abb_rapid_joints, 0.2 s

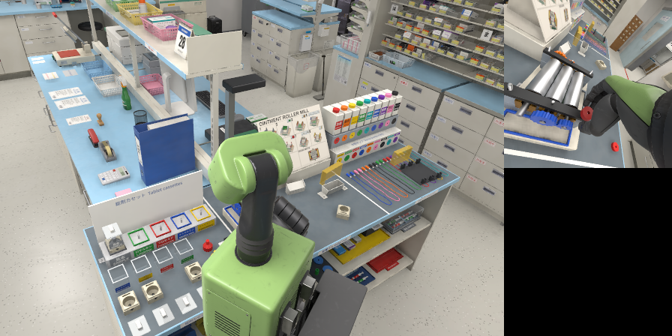R joints 28 41 44 -89 102, 397 -633 140, 0 0 -100, -61 -79 0, 32, tips 15 23 124, 23 70 125, 6 71 125, -11 42 59. Torso joints 921. Base. Camera -155 406 1209, 39 -71 -58, -86 -51 5
MoveAbsJ [27.6,41.4,44.4,-88.5,102.4], vmax, fine, tool0;
g_MoveTo 32.4;
Set_thumb [14.9,23.0,124.1];
Set_index [23.5,70.2,125.2];
Set_middle [5.6,70.6,125.2];
Set_ring [-10.7,42.2,59.3];
Set_torso [921.0];
Set_base [0.0,0.0,0.0];

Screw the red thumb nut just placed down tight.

MoveAbsJ [27.7,41.4,44.0,-88.2,102.3], vmax, fine, tool0;
g_MoveTo 35.0;
Set_thumb [15.0,22.0,124.1];
Set_index [23.5,70.9,125.4];
Set_middle [6.5,71.7,125.5];
Set_ring [-9.7,40.5,65.3];
Set_base [0.1,0.0,0.0];
